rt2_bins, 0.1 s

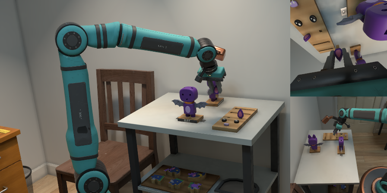R 459 -470 134, 43 -9 -90, 22 97 0, 24. Camera -1239 -808 642, 89 36 -28, 35 -93 -10

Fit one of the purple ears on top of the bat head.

0 128 143 138 127 128 128 255
